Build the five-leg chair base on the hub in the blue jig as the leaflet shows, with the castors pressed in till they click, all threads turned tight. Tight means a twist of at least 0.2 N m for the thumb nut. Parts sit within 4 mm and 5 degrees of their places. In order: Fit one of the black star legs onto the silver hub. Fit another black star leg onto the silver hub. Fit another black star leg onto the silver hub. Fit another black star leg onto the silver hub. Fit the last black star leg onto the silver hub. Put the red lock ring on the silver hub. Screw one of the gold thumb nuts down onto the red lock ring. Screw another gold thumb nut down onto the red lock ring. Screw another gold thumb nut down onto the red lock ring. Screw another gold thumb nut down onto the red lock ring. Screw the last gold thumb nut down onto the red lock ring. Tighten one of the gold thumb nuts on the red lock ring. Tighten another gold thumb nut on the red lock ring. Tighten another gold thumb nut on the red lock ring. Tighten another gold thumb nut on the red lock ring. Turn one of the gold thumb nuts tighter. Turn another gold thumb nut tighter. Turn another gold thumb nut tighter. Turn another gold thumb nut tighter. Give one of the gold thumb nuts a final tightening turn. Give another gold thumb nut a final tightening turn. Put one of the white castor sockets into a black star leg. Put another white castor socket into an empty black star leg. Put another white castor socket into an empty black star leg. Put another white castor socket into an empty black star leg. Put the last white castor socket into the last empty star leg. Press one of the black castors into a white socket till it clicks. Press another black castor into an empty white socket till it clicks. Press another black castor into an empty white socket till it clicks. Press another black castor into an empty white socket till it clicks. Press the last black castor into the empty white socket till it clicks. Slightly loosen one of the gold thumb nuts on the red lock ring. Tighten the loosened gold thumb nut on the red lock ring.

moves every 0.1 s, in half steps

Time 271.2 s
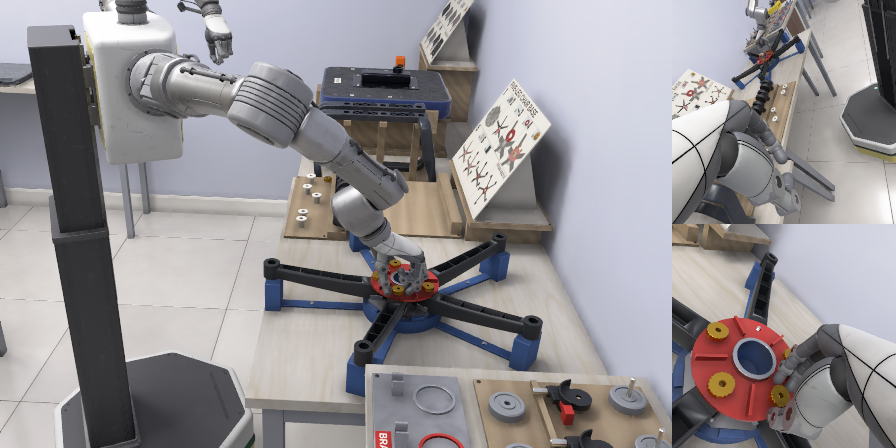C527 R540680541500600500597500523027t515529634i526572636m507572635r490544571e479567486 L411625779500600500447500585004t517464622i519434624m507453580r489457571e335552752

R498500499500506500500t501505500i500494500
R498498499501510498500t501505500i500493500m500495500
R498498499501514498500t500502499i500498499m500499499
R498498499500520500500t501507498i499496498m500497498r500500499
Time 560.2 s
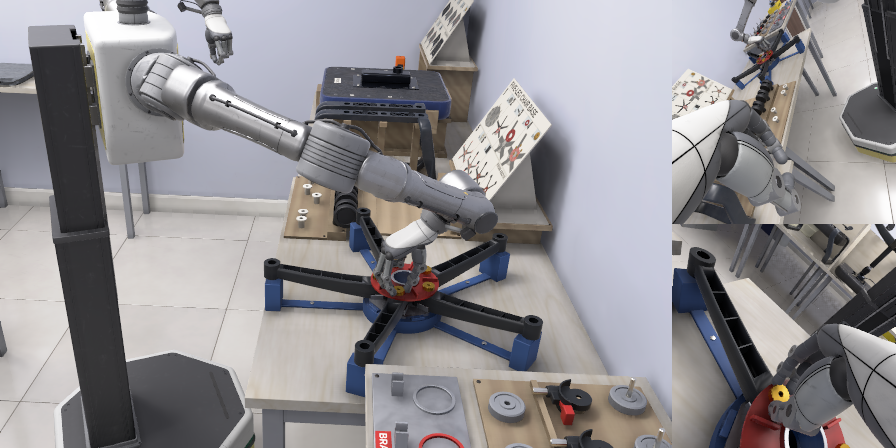C527 R541680541500600500401500485016t516536633i526567635m506568634r489544568e502595508 L411625779500600500447500585004t517464622i519434624m507453580r489457571e335552752

R496498500500524500500t504536483r500500497
R496498498500530500500t504536483r500500497
R495498497500528500500t504536483i496482493r500501497
R495498497501518498500t504536483r500501497
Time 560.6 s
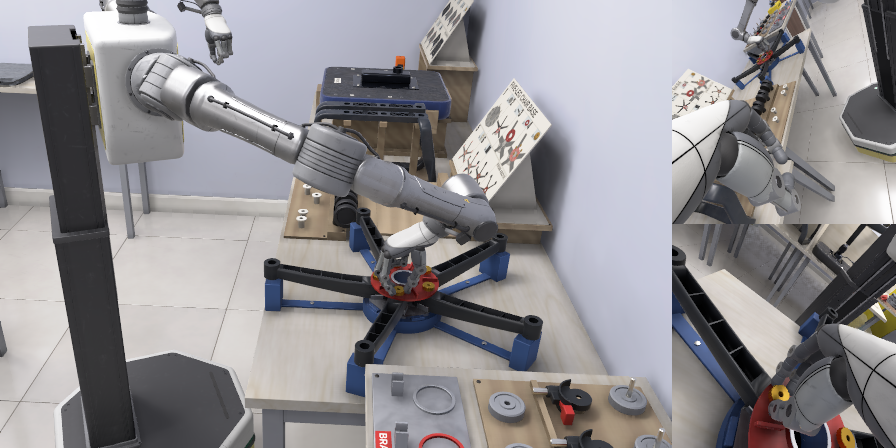C527 R541680541500600500400500505014t516536633i526566634m505567634r489544564e501596506 L411625779500600500447500585004t517464622i519434624m507453580r489457571e335552752

Rt504536483r500501497
R496498500500502500500t504536483r500501497
Rt504536483
R496498500500504500500t504536483r500501499
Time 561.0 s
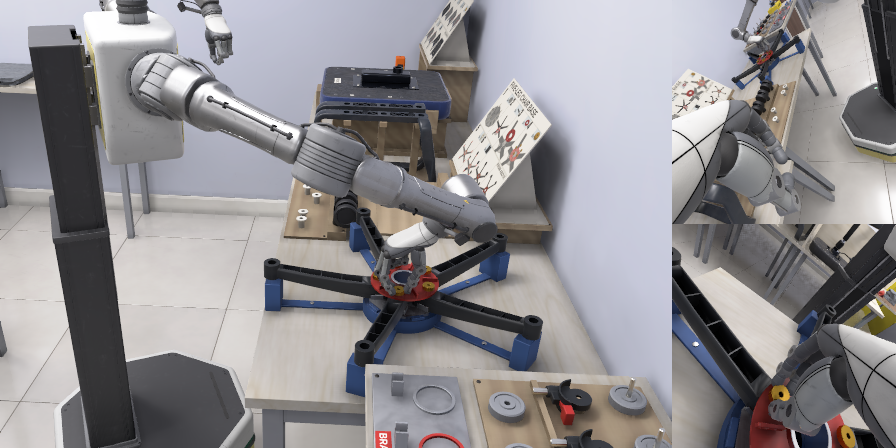C527 R541680541500600500400500506014t516536634i526566634m505567634r489545561e500596506 L411625779500600500447500585004t517464622i519434624m507453580r489457571e335552752

R496498500500514500500t504536483r500501499
R496498500502524501500t503536483
R496498500502530501500t503537483
R496498500500530500500t503537483
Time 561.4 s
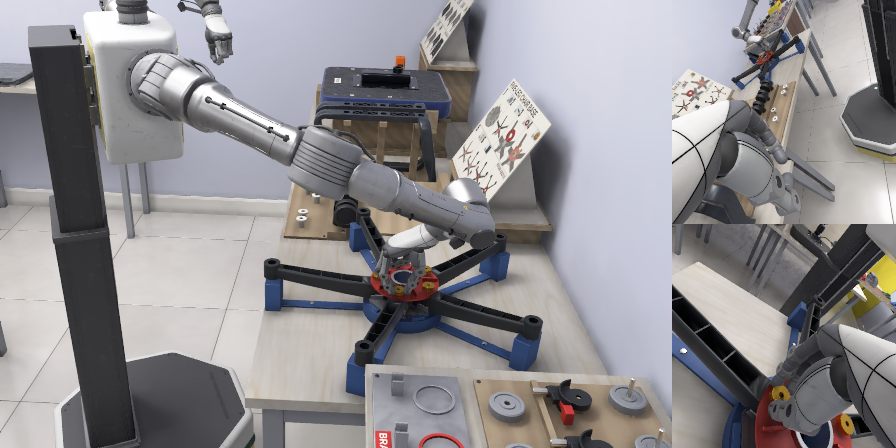C527 R541680541500600500402500520014t516536634i526566634m505567634r489546560e499596504 L411625779500600500447500585004t517464622i519434624m507453580r489457571e335552752

R497498501500520500500t503537482
R496498503t503537482i497485494
Rt503537482
Rt503537482
Rt502529488i497489496m500488495
Rt500510497i498496499m500496498
Rt500499500i499500500m500501500
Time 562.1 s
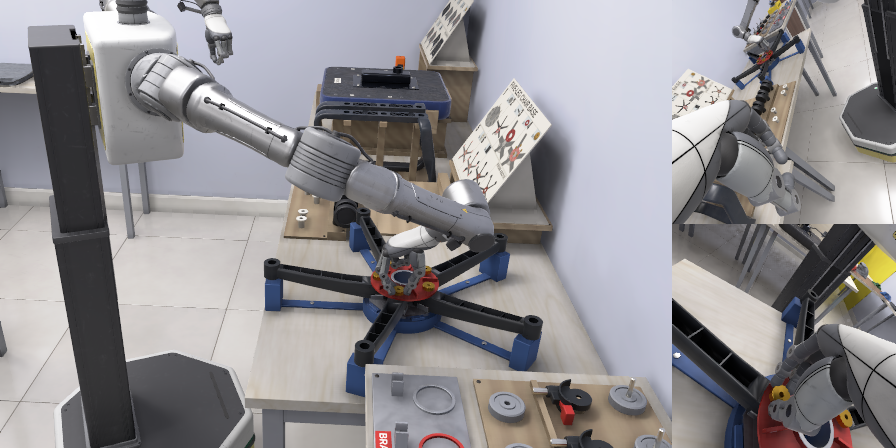C527 R541680541500600500404500528015t516535634i527565634m506568634r489546560e498597503 L411625779500600500447500585004t517464622i519434624m507453580r489457571e335552752

Ri500501500
Rt500500499i500501500
Rt500500499i500501500m500501500
Rt500499500i500503500m500503500
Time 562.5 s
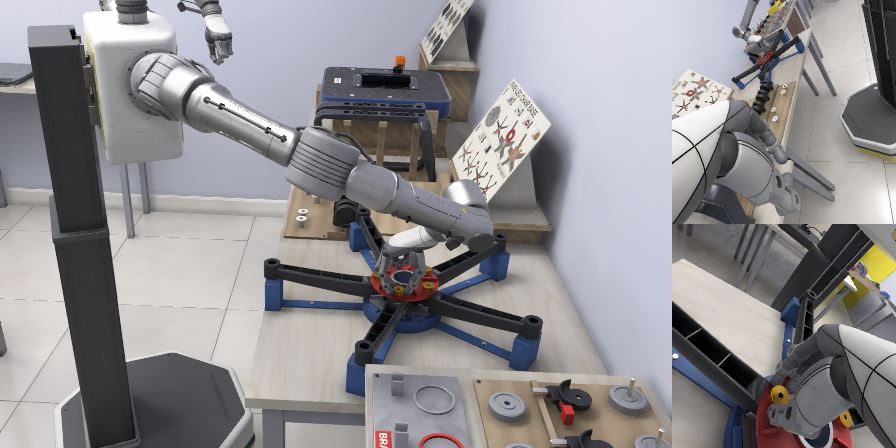C527 R541680541500600500404500528020t516532634i527568635m506569634r489546560e498597503 L411625779500600500447500585004t517464622i519434624m507453580r489457571e335552752

Rt500498500i500503500
Ri500503499m500501500
Ri500501500m500499500
Ri500499500
Rr500500501
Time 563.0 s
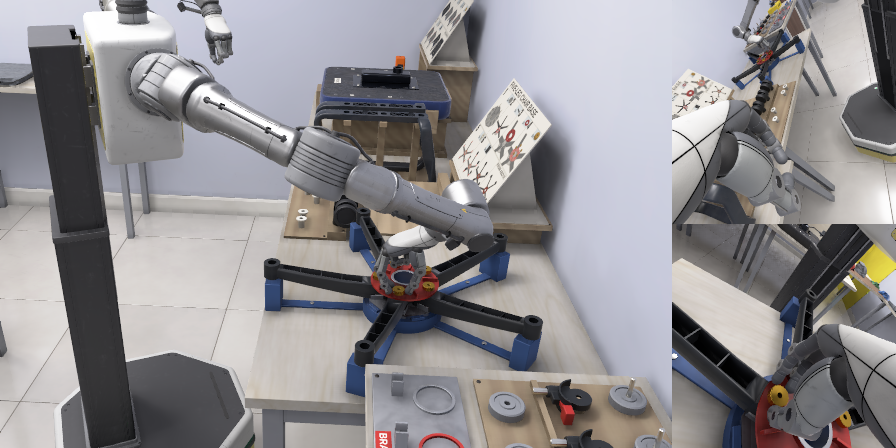C527 R541680541500600500404500528023t515530634i527570634m506570634r489546560e498597503 L411625779500600500447500585004t517464622i519434624m507453580r489457571e335552752

Rt500499500i499500500m501501500r500498505
R498494499t499497501i499504501m501504501r500497507
R497476501t499494500i499508501m501507501r500497507
R497456510r500499506
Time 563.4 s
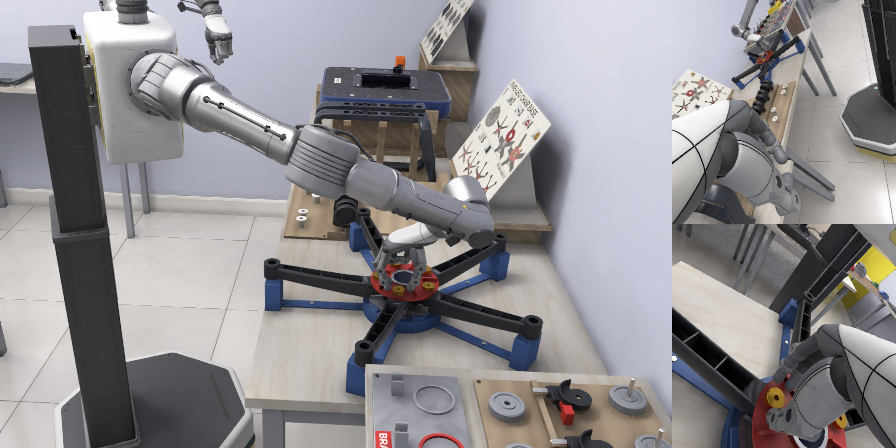C527 R540677541500600500404500528032t515526634i526575635m507575635r489543567e498596502 L411625779500600500447500585004t517464622i519434624m507453580r489457571e335552752

R492444535500496500500t499496500i499504500r500500504
R486444563500492500500e515474515
R482462586500490500500m500501500
R479484600500488500500r500500501
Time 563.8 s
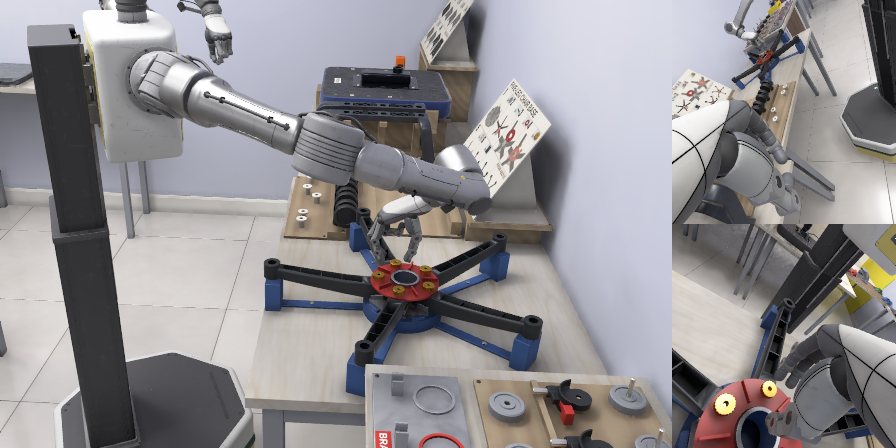C527 R538667556501600500403501523038t514523634i526577635m507577635r489543570e500591505 L411625779500600500447500585004t517464622i519434624m507453580r489457571e335551752

R480498608502486501500
R480498608502486501500
R478498607500486500500
R476498606500488500500
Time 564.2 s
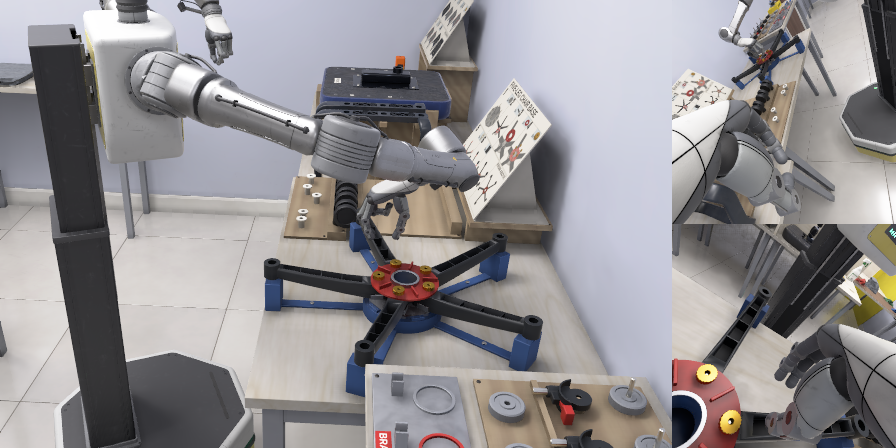C527 R533667580500600499401500512038t514523634i525577635m507578635r489543571e508595516 L411625779500600500447500585004t517464622i519434624m507453580r489457571e335551752

R476500606502488501500
R476498606502486501500
R473498604503486499500
R466498600503488499500
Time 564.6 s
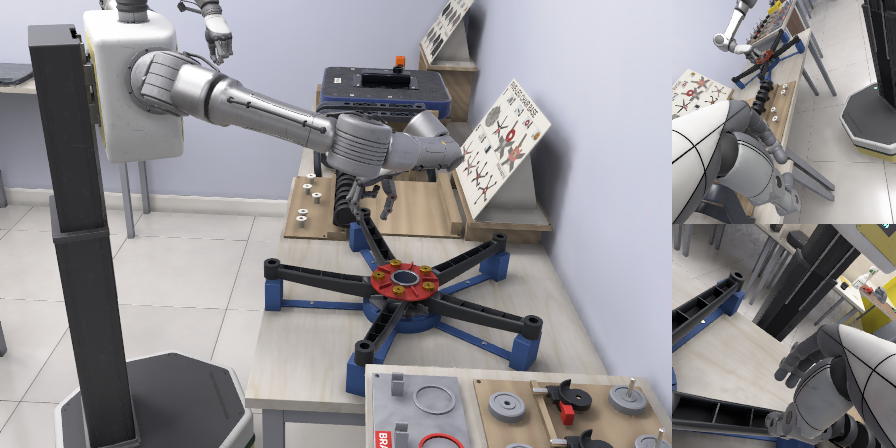C527 R528667603500600500400500502038t514523634i525577635m507578635r489543571e514599532 L411625779500600500447500585004t517464622i519434624m507453580r489457571e335551752

R453500598500486500500
R444500593500486500500
R437498586503486499500
R429498580503488499500
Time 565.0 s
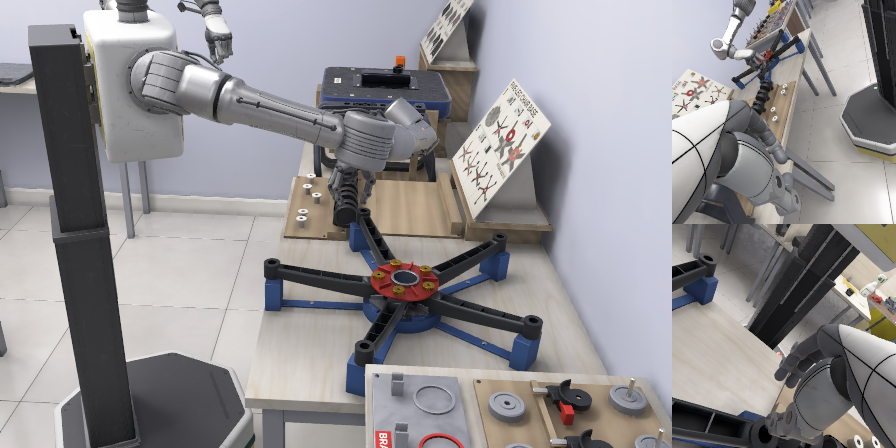C527 R515667623500600500400500492038t514523634i525577635m507578635r489543571e518602548 L411625779500600500447500585004t517464622i519434624m507453580r489457571e335551752

R421498573502488501500
R415498567502488501500
R412500561502488501500
R413504559500488500500
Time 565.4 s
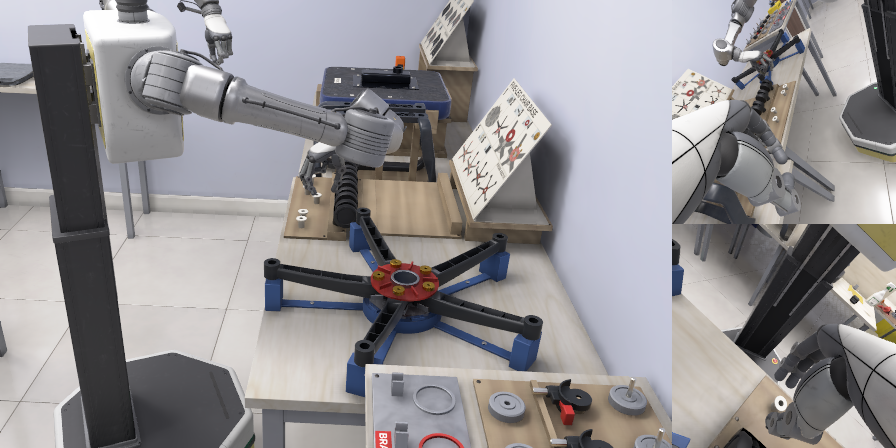C527 R497668638501600500401500483038t514523634i525577635m507578635r489543571e519606562 L411625779500600500447500585004t517464622i519434624m507453580r489457571e335551752

R424518552500488500500
R436536542502490501500
R459552525
R478558511502498501500
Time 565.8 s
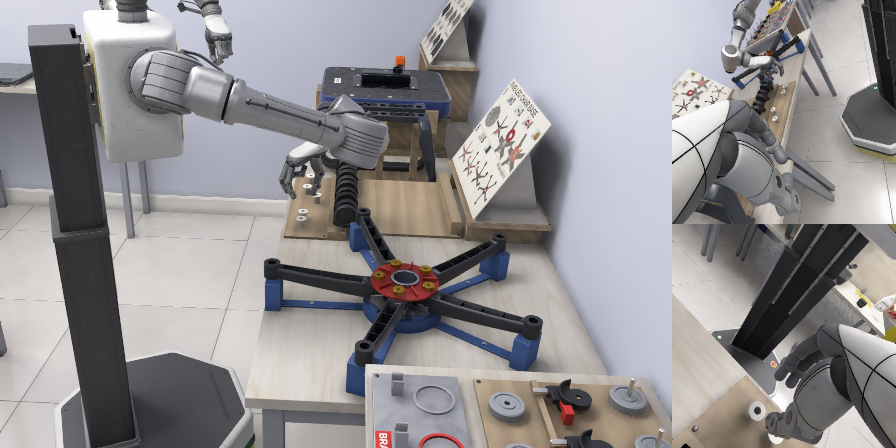C527 R486675646501600500403500477038t514523634i525577635m507578635r489543571e517612573 L411625779500600500447500585004t517464622i519434624m507453580r489457571e335551752

R493550501
R497536496
R499518497
hold
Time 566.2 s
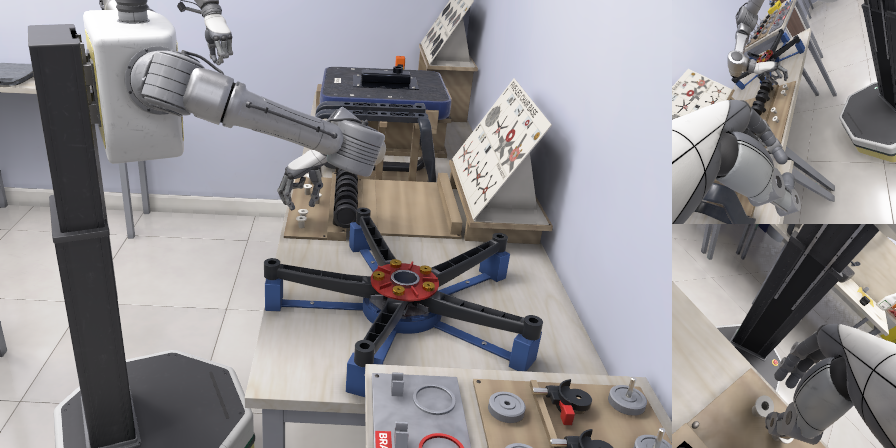C527 R485683646500600500403500477038t514523634i525577635m507578635r489543571e515616574 L411625779500600500447500585004t517464622i519434624m507453580r489457571e335551752

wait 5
R497498496
hold
hold
hold
R501514498
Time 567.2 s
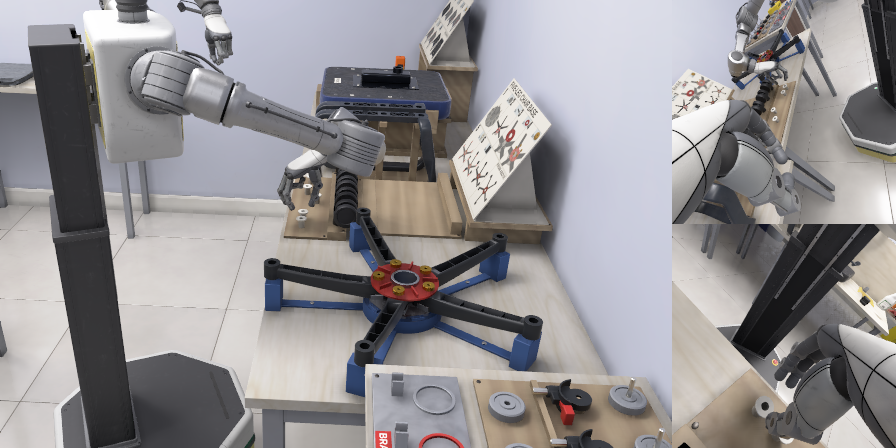C527 R485683646500600500403500477038t514523634i525577635m507578635r489543571e515616574 L411625779500600500447500585004t517464622i519434624m507453580r489457571e335551752

R500530500
R498536499
R499532497
R497528496
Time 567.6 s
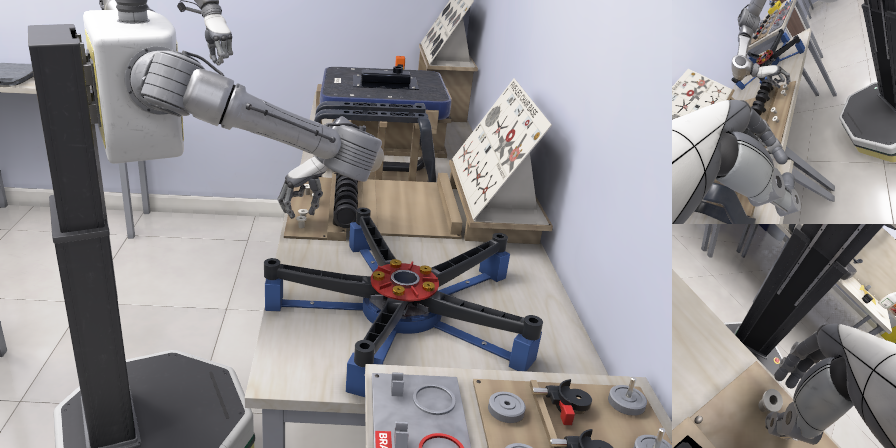C527 R485690646500600500403500477038t514523634i525577635m507578635r489543571e513620575 L411625779500600500447500585004t517464622i519434624m507453580r489457571e335551752

R499522497
R499510497
R499502497
hold
hold
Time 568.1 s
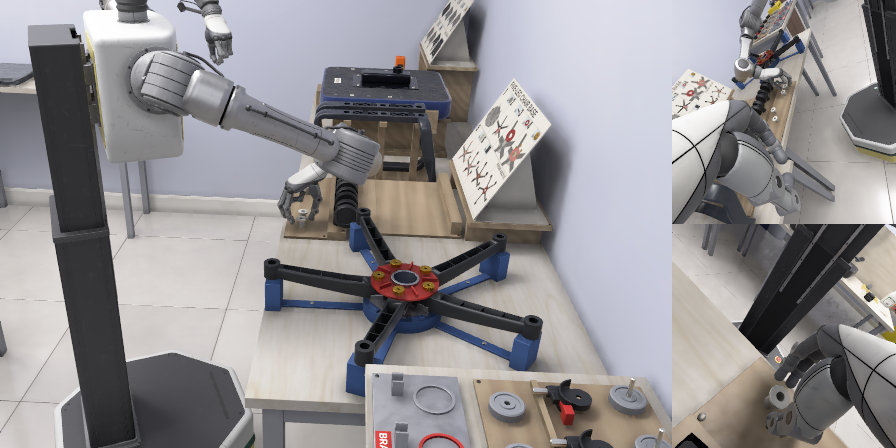C527 R485693646500600500403500477038t514523634i525577635m507578635r489543571e513621575 L411625779500600500447500585004t517464622i519434624m507453580r489457571e335551752

Rt500502500i500499500m500499500
Rt501505500i500496500m500495500
Rt501505500
Rt501505500i500496500m500495500
Rt501504500i500496500m500495500
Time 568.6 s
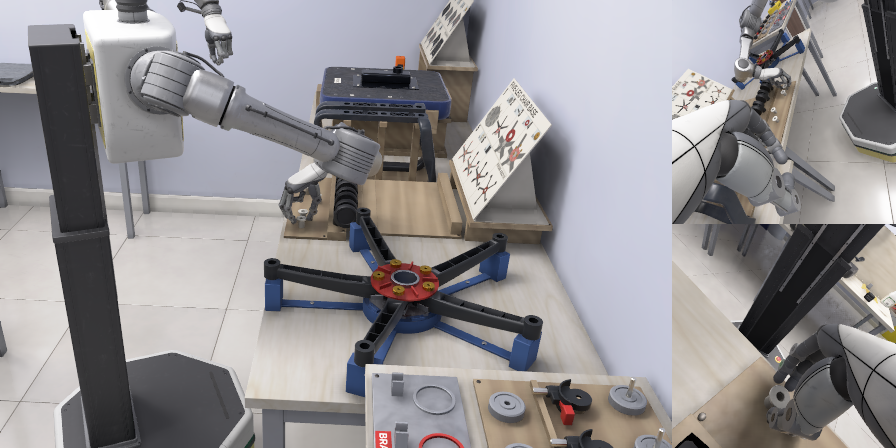C527 R485693646500600500403500477027t515529634i525573635m507572635r489543571e513621575 L411625779500600500447500585004t517464622i519434624m507453580r489457571e335551752

Rt501504500i500496500m500495500
Rt501504500i500496500m500495500
Rt500499500i500495500m500501500
Rm500501500
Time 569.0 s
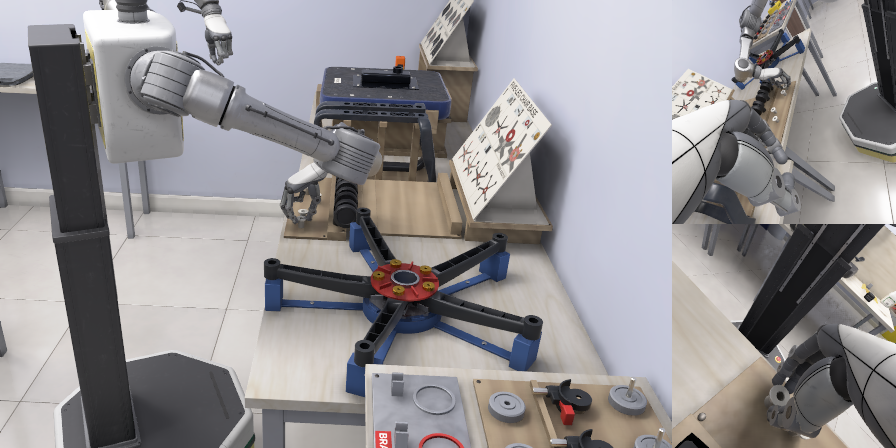C527 R485693646500600500403500477022t515531634i526569635m507569636r489543571e513621575 L411625779500600500447500585004t517464622i519434624m507453580r489457571e335551752

Rt500501500i500500499m500499500
Rt501512497i499497499m500494498r500500499
Rt502520495i499494498m500490497r500500497
R498496499t502517495m500492497
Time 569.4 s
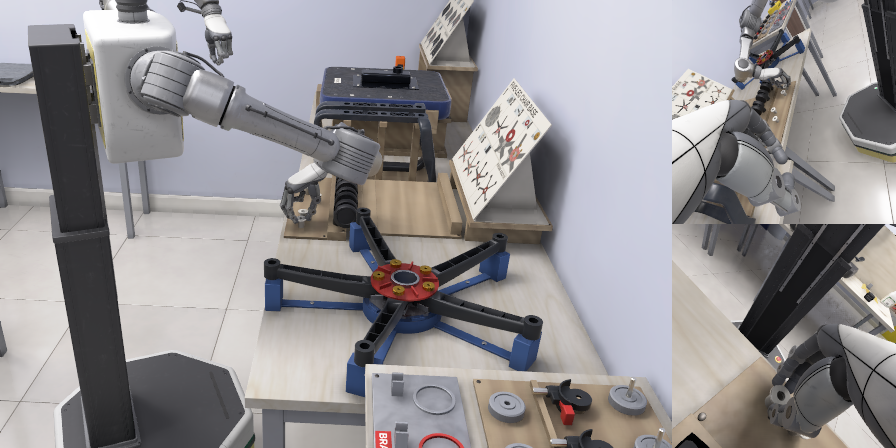C527 R485693646500600500403500477019t516533634i526568635m507569636r489543569e513621575 L411625779500600500447500585004t517464622i519434624m507453580r489457571e335551752

R498476499t501517495i499492498m499490496r500500497
R499450497t501517495r500500497
R499426497t501517495r500500497
R499408497t501519494i498491497m500489496r500500497
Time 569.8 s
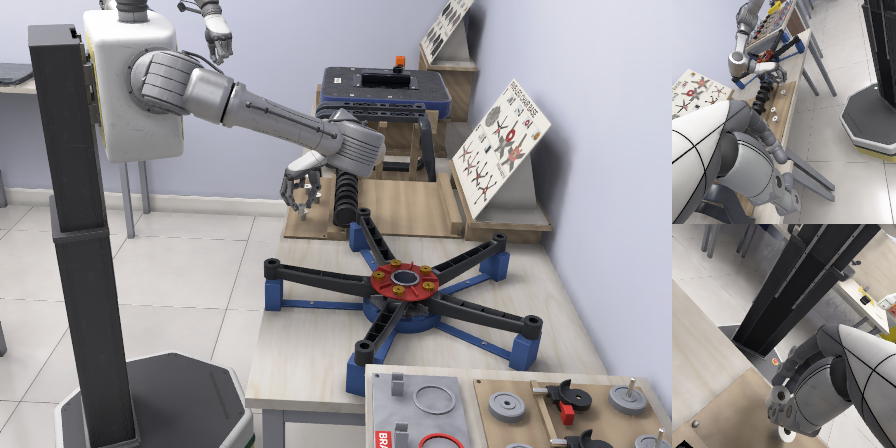C527 R485681646501600500403501477019t516533634i526567635m506569635r489543566e515616574 L411625779500600500447500585004t517464622i519434624m507453580r489457571e335551752

R503400495t502522493i498490497m500488495r500501497
R507404488499496502500t502524491i498489496m500487494r500501497
R526422464499488502500t502524491r500501497
R548446437498478499500t502524491
